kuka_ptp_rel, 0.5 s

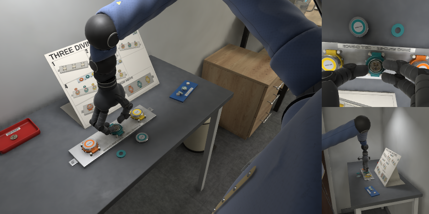R joints 115 24 -112 120 -69 14 94, 627 -34 924, 0 0 -100, 0 100 0, 27, tips 0 -26 158, 15 24 160, -15 24 160. Torso joints 607. Base. Camera 109 281 1511, 51 -56 -65, -74 -68 0

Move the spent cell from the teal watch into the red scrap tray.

PTP_REL {A1 -0.91, A2 -0.03, A3 -0.39, A4 -0.08, A5 0.26, A6 -1.06, A7 -0.12}
GRIP(20.0)
SET_thumb({thumb_x 0.0, thumb_y 3.5, thumb_z -0.6})
SET_index({index_x 0.0, index_y -3.1, index_z -0.8})
SET_middle({middle_x 0.0, middle_y -3.6, middle_z -0.5})
